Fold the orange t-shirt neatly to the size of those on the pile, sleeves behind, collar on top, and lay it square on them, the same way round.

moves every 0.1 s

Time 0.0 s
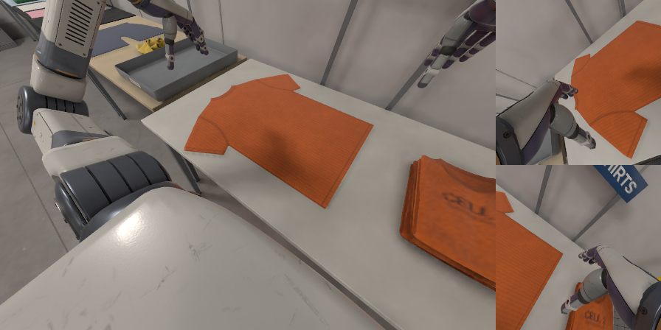C556 R598548342500600500564500577096t515488623i521606624m504606625r487607622l472604602e609530250 L457555375500600500436500423096t515512623i521394624m504394625r487393622l472396602e392562323 E540556

hold
E490499
E466495
E432490
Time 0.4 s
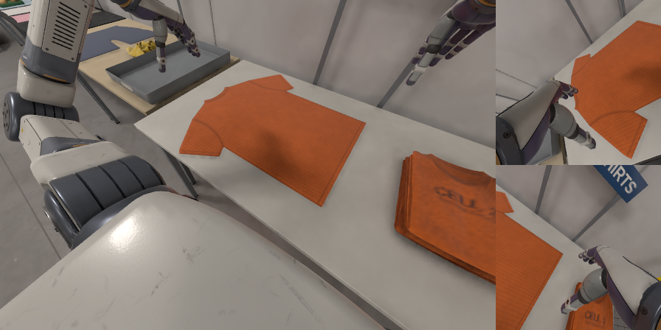C555 R590548349500600500559500581096t515488623i521606624m504606625r487607622l472604602e607531257 L447555372500600500442500419096t515512623i521394624m504394625r487393622l472396602e386563316 E536555

E399485
E376482
E370481
E380483
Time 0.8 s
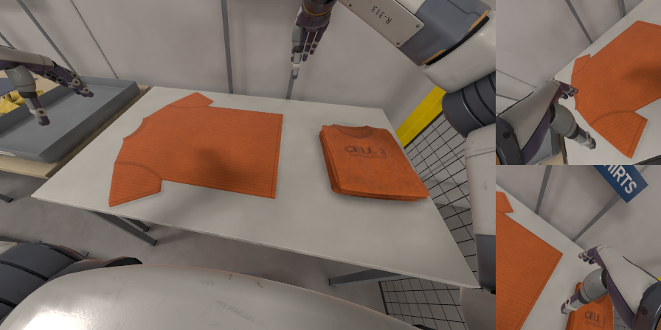C551 R522550377500600500512500599096t515488623i521606624m504606625r487607622l472604602e581532306 L386557329500600500488500401096t515512623i521394624m504394625r487393622l472396602e359564250 E507551

E405487
E441492
hold
hold
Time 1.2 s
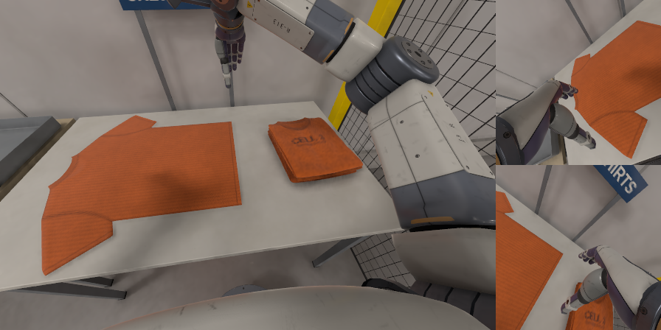C549 R483551378500600500486500599096t515488623i521606624m504606625r487607622l472604602e558533324 L364557296500600500514500401096t515512623i521394624m504394625r487393622l472396602e358565213 E492549

hold
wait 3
B500501500
B500507500
B500518500
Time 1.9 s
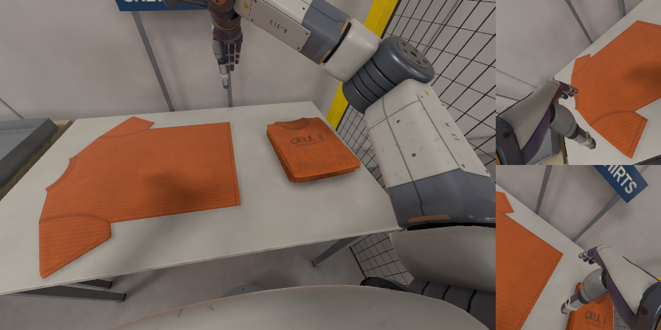C549 R482551378500600500485500599096t515488623i521606624m504606625r487607622l472604602e557533325 L363557295500600500515500401096t515512623i521394624m504394625r487393622l472396602e358565212 E491549

B500532500
B500545501
B500554501
B500561501
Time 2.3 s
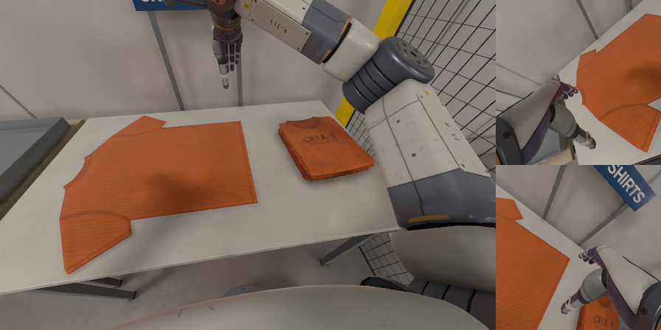C549 R482551378500600500485500599096t515488623i521606624m504606625r487607622l472604602e557533325 L363557295500600500515500401096t515512623i521394624m504394625r487393622l472396602e358565212 E491549

B500563501
B501564501
B501561500
B500555500
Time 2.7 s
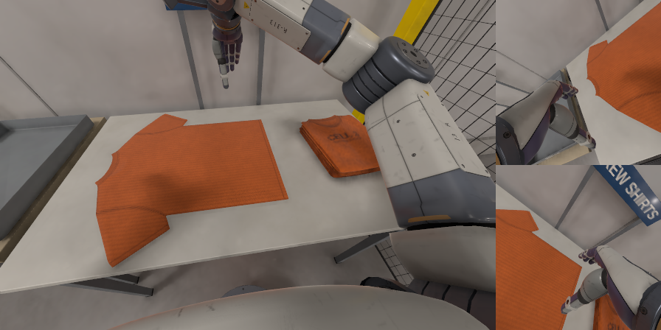C549 R482551378500600500485500599096t515488623i521606624m504606625r487607622l472604602e558533325 L363557295500600500515500401096t515512623i521394624m504394625r487393622l472396602e359565212 E491549

B500547500
B500535501
B500522501
B500509500
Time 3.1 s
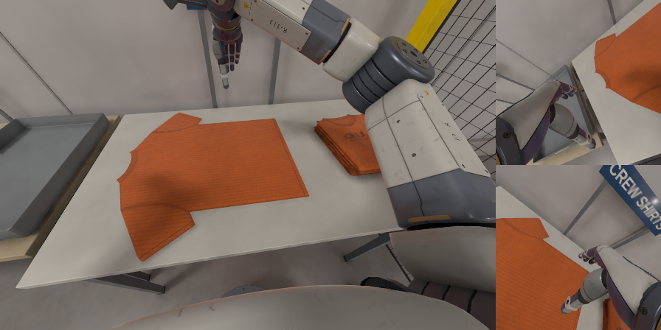C549 R482551378500600500485500599096t515488623i521606624m504606625r487607622l472604602e559533325 L364558296500600500515500401096t515512623i521394624m504394625r487393622l472396602e360565212 E491549

hold
hold
hold
hold
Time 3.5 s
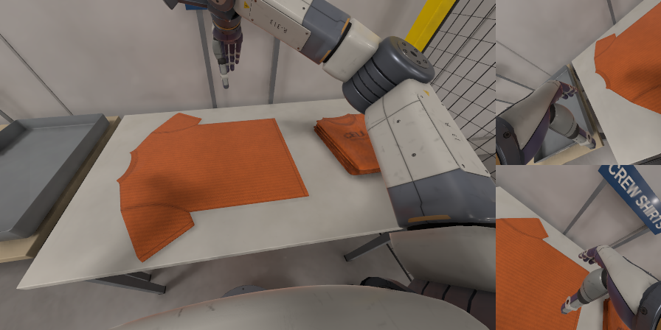C549 R482551378500600500485500599096t515488623i521606624m504606625r487607622l472604602e557533325 L363557295500600500515500401096t515512623i521394624m504394625r487393622l472396602e358565212 E491549

hold
hold
hold
hold
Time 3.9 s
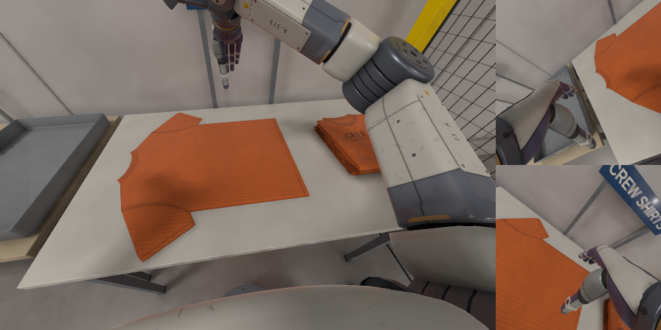C549 R482551378500600500485500599096t515488623i521606624m504606625r487607622l472604602e558533325 L363557295500600500515500401096t515512623i521394624m504394625r487393622l472396602e358565212 E491549

hold
hold
R500499500 L500499500
R500496500e500496500 L500496500e500496500
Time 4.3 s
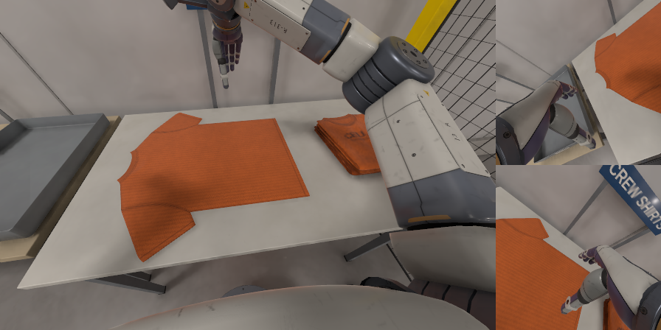C549 R482551378500600500485500599096t515488623i521606624m504606625r487607622l472604602e558533325 L363557295500600500515500401096t515512623i521394624m504394625r487393622l472396602e359565212 E491549

R500491500e500491500 L500491500e500491500
R500486500e500486500 L500486500e500486500
R500482500e500482500 L500482500e500482500
R500477500e500478500 L500477500e500478500
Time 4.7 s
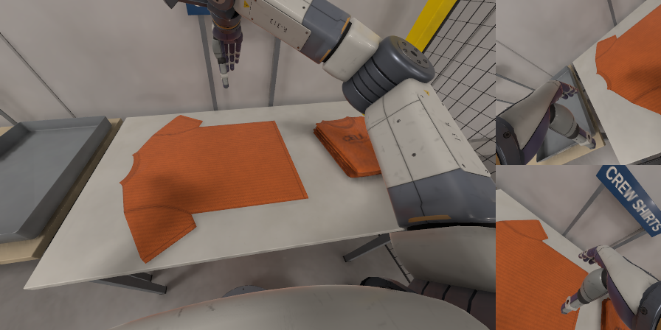C549 R482550378500600500485500599096t515488623i521606624m504606625r487607622l472604602e558533325 L363557295500600500515500401096t515512623i521394624m504394625r487393622l472396602e358565212 E491549

R500473500e499475500 L500473500e500474501
R500471500e499473499 L500471500e499473501
R500475500e499475499 L500475500e500475501
R500479500e500479500 L500479500e500479500
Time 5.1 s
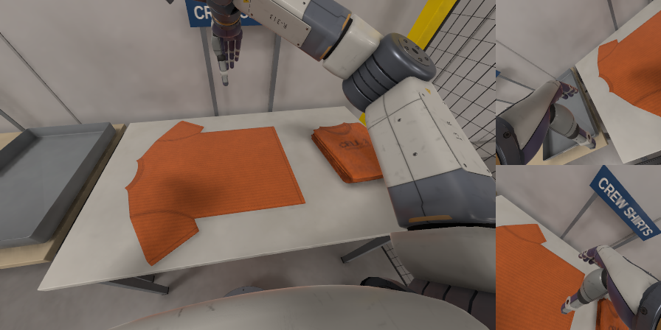C549 R482549378500600500485500599096t515488623i521606624m504606625r487607622l472604602e557532325 L363555295500600500515500401096t515512623i521394624m504394625r487393622l472396602e358563213 E491549

R500480500e501479500 L500480500e500480500
R500479500e500479500 L500479500e500479500
R501479500e500479500 L500479500e500479500
R500479500e500480500 L500479500e500479500
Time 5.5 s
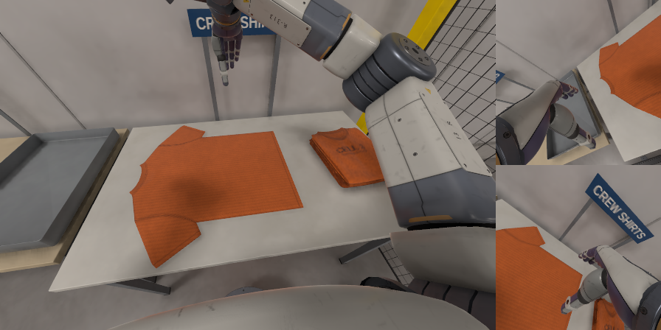C549 R482549378500600500485500599096t515488623i521606624m504606625r487607622l472604602e557532324 L363555295500600500515500401096t515512623i521394624m504394625r487393622l472396602e358563213 E491549

R500480500e500480500 L500480500e500480500
R500480500e500480500 L500480500e500480500
R500480500e500480500 L500480500e500480500
R500480500e500480500 L500480500e500480500
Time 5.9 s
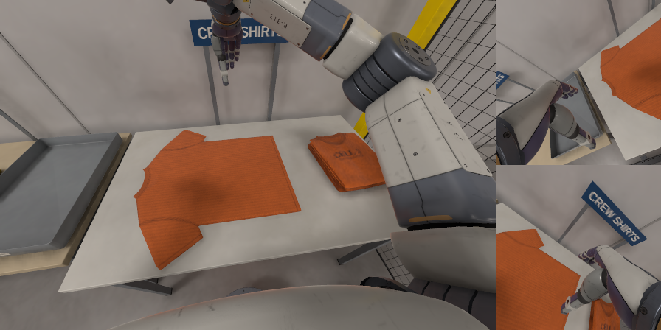C549 R482549378500600500485500599096t515488623i521606624m504606625r487607622l472604602e557532324 L363555295500600500515500401096t515512623i521394624m504394625r487393622l472396602e358563213 E491549

R500479500e500480500 L500480500e500480500
R500480500e500480500 L500480500e500480500
R500481500e500480500 L500480500e500480500
R500481500e500480500 L500480500e500480500
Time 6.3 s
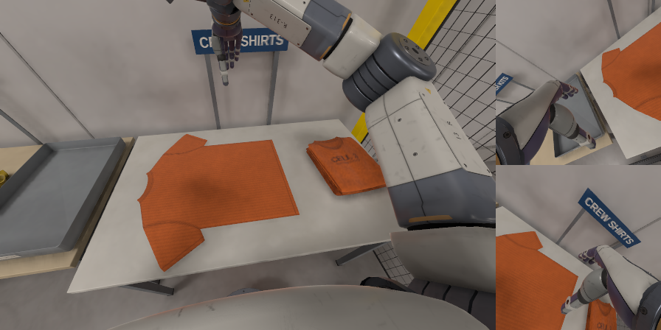C549 R482549378500600500485500599096t515488623i521606624m504606625r487607622l472604602e557532324 L363555295500600500515500401096t515512623i521394624m504394625r487393622l472396602e358563213 E491549

R500481500e500481500 L500482500e500481500
R500481500e500481500 L500482500e500482500
R500480500e500481500 L500481500e500481500
R500482500e500481500 L500482500e500481500
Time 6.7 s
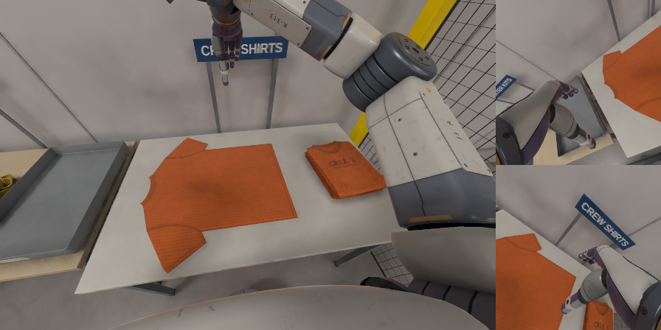C549 R482549378500600500485500599096t515488623i521606624m504606625r487607622l472604602e557532324 L363555295500600500515500401096t515512623i521394624m504394625r487393622l472396602e358563213 E491549

R500482500e500481500 L500481500e500481500
R500482500e500482500 L500482500e500482500
R500481500e500482500 L500481500e500482500
R500482500e500482501 L500482500e500482500
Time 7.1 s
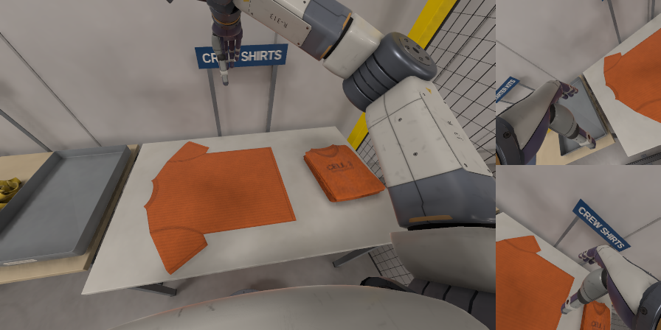C549 R482549378500600500485500599096t515488623i521606624m504606625r487607622l472604602e557531324 L363555295500600500515500401096t515512623i521394624m504394625r487393622l472396602e358563213 E491549

R500481500e501480501 L500481500e500480499
R500482500e501479501 L500482500e501480498
R500485500e502482501 L500485500e501484498
R500490500e501488500 L500489500e501489499
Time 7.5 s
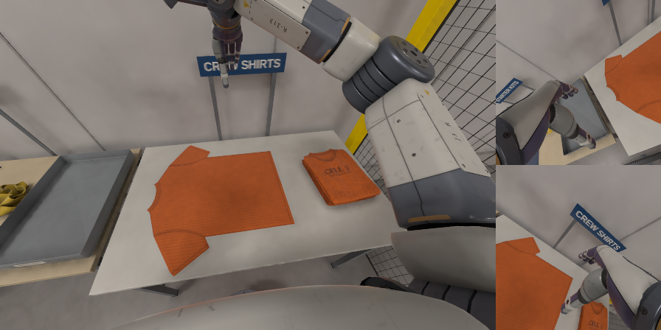C549 R482551378500600500485500599096t515488623i521606624m504606625r487607622l472604602e558533325 L363557295500600500515500401096t515512623i521394624m504394625r487393622l472396602e358565212 E491549

R500495500 L500495500
hold
hold
hold
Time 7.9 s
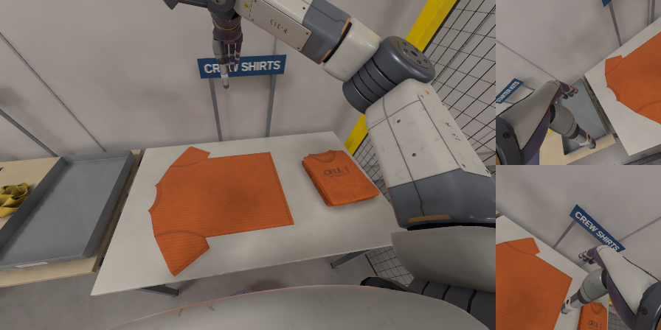C549 R482551378500600500485500599096t515488623i521606624m504606625r487607622l472604602e558533325 L363557295500600500515500401096t515512623i521394624m504394625r487393622l472396602e359565212 E491549

hold
E502504
E512521
E526543
E535558
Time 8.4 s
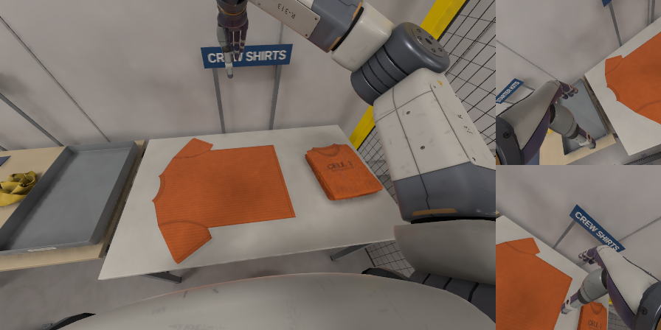C553 R488549379500600500489500599096t515488623i521606624m504606625r487607622l472604602e561531323 L366556301500600500511500401096t515512623i521394624m504394625r487393622l472396602e358563218 E494553

E532552
hold
hold
hold
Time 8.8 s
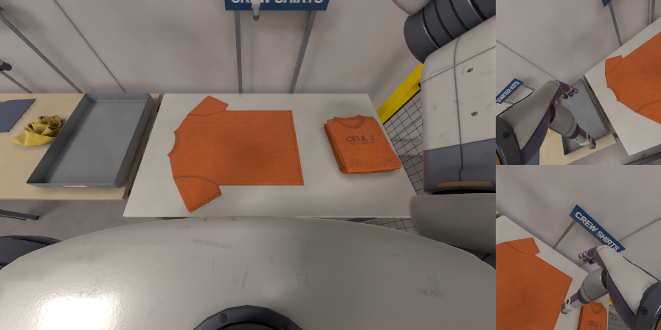C563 R504546382500600500500500600096t515488623i521606624m504606625r487607622l472604602e571528318 L374553318500600500500500400096t515512623i521394624m504394625r487393622l472396602e357560236 E500563

hold
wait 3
R499500500
R496503499499500502500
R491507498498499506500
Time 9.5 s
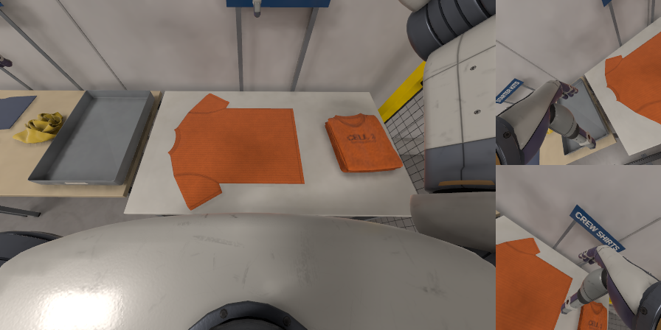C563 R504546382499600499501501600096t515488623i521606624m504606625r487607622l472604602e571528318 L375552318500600500500500400096t515512623i521394624m504394625r487393622l472396602e357560237 E500563

R485512497496499511500
R479516495495499515500e504515503
R472519492493499520500e505519503
R467520488490499525500e507525503
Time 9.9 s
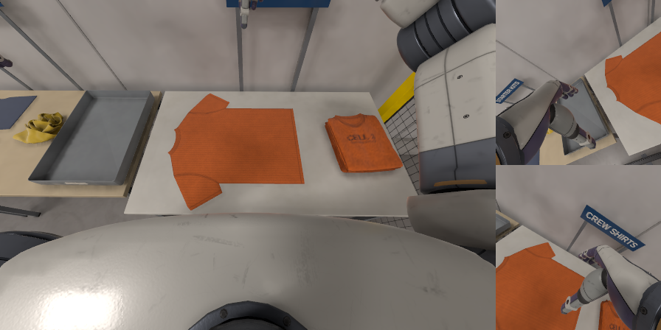C563 R494552379479598492498507600096t515488623i521606624m504606625r487607622l472604602e572534319 L375553318500600500500500400096t515512623i521394624m504394625r487393622l472396602e357560236 E500563

R462520485486500529500e505530503
R461516482483501533500e507533502
R459512478479503537500e507540501
R462504476475505541500e509542499
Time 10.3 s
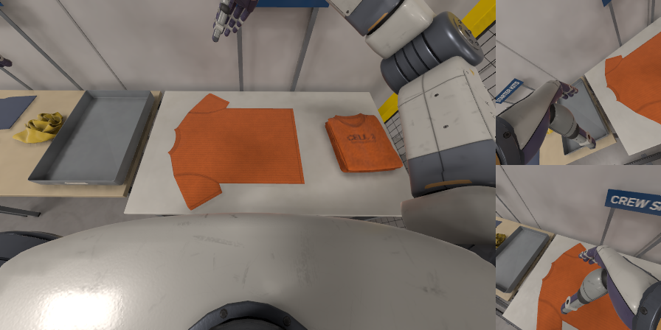C563 R477558371439575473492528596096t515488623i521606624m504606625r487607622l472604602e575547320 L375552318500600500500500400096t515512623i521394624m504394625r487393622l472396602e357560236 E500563

R466497476470507543500e510544496
R474488479465509546500e511547493
R484481485460510547500e510552489
R497477492454511549500e510555485
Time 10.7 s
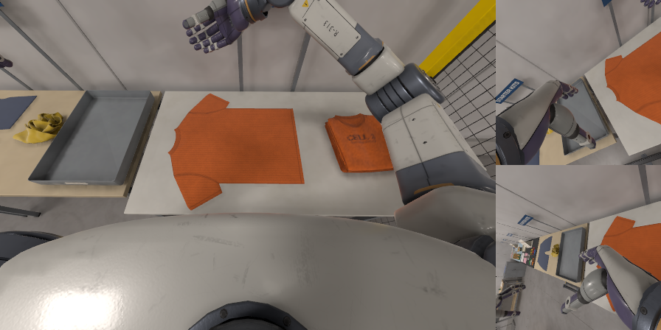C563 R464552362408508462474559577096t515488623i521606624m504606625r487607622l472604602e578566318 L375553318500600500500500400096t515512623i521394624m504394625r487393622l472396602e357560236 E500563

R511476502450512549500e511555481
R526479512446512549500e511554477
R540487522444511549500e511553472
R554499530441511550500e511552467
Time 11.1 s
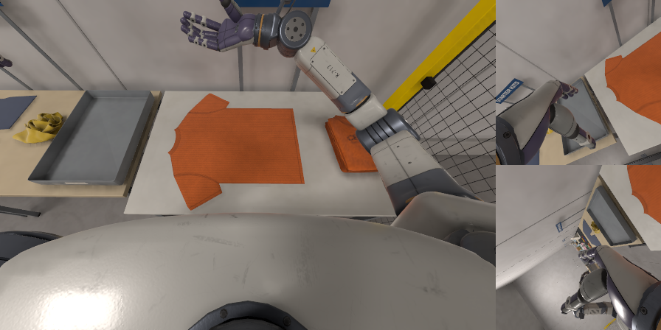C564 R474540368426432502437570533096t515488623i521606624m504606625r487607622l472604602e583587309 L375552318500600500500500400096t515512623i521394624m504394625r487393622l472396602e357560236 E500563

R564515535441510551500e511550463
R572533536441510551500e510548459
R575551533442511551500
R576566525443511551500
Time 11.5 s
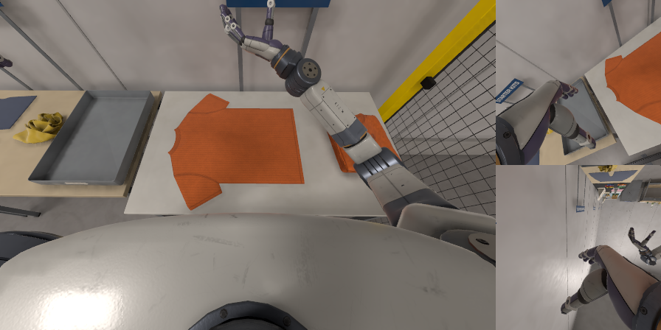C563 R504551384485431571403524503096t515488623i521606624m504606625r487607622l472604602e588605293 L375553318500600500500500400096t515512623i521394624m504394625r487393622l472396602e357560236 E500563

R575581515444512551500e510535451
R570589503447514549500
R564595490450516547500e510525451
R555595477453517544500e508521451
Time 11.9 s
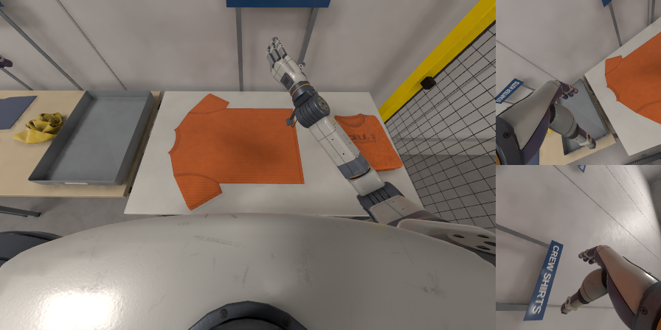C563 R534589388526505596410464526096t515488623i521606624m504606625r487607622l472604602e592618274 L375553318500600500500500400096t515512623i521394624m504394625r487393622l472396602e357560236 E500563

R548592466456519541500e508516453
R541588457458520538500e507512454
R533579450462521533500e507509458
R527571445464521530500e507506460
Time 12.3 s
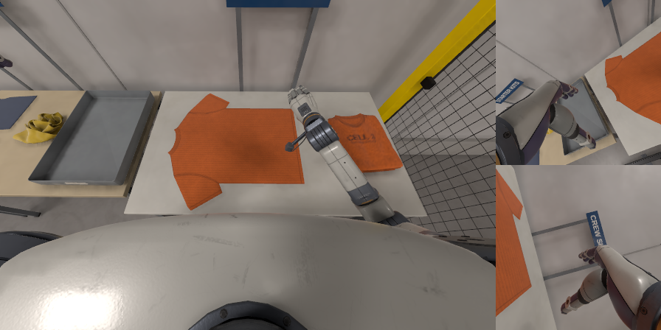C563 R551627371527570566447453571096t515488623i521606624m504606625r487607622l472604602e596623255 L375553318500600500500500400096t515512623i521394624m504394625r487393622l472396602e357560236 E500563

R521561444467520526500e506503464
R516550446471519521500e505501468
R513542448474518518500e505499471
R510533453478515514500e505499476
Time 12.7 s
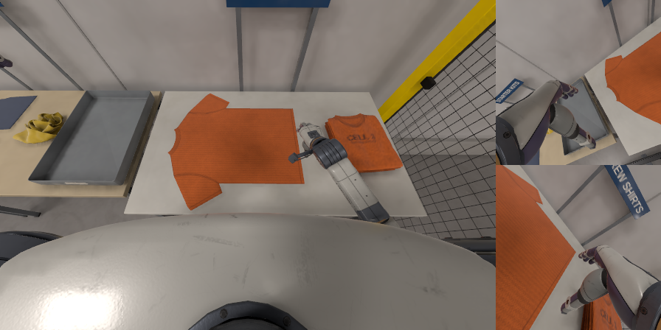C563 R557650347512596525482477596096t515488623i521606624m504606625r487607622l472604602e598624241 L375553318500600500500500400096t515512623i521394624m504394625r487393622l472396602e357560236 E500563

R507525460482512511500e504498480
R505519467485510508500e503498485
R504513475489508506500e502498489
R502508484492505503500e501499494
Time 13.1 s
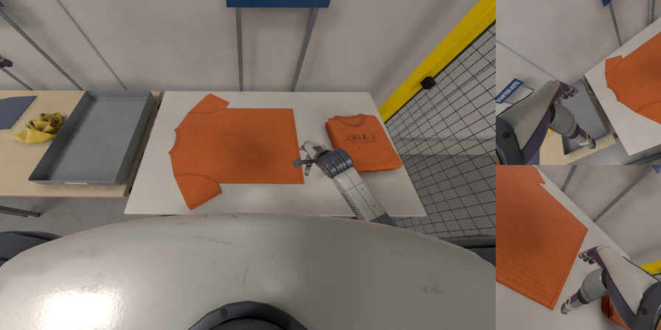C563 R559658332501600503499497600096t515488623i521606624m504606625r487607622l472604602e599623234 L375553318500600500500500400096t515512623i521394624m504394625r487393622l472396602e357560237 E500563

R501503493e501500498
R500501498
R500501500500500500500
R500500500
hold
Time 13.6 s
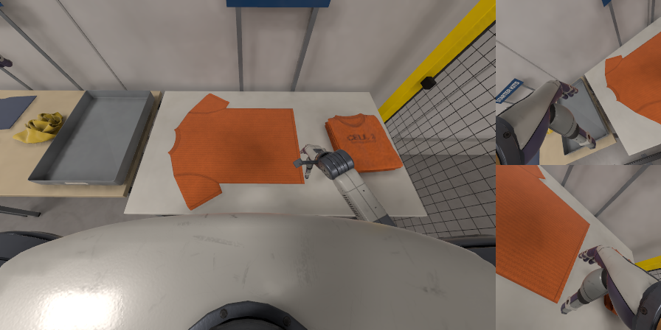C563 R559659330500600500501500600096t515488623i521606624m504606625r487607622l472604602e600623233 L375552318500600500500500400096t515512623i521394624m504394625r487393622l472396602e357560236 E500563

Rt500505501i500495501m500494500r500494500l500496502 L501501500t500495501i500505501m500506500r500506500l500504502
R500502500t500512501i500488501m500488500r500488500l500491505 L505509499t500489501i500512501m500512500r500512500l500509505
R500503500i500486501m500488500r500488500 L509518498t500487501i500514501m500512500r500512500
R500504500t500513500i500488500m500488500r500488500l500494503 L512524497t500487500i500512500m500512500r500512500l501506503
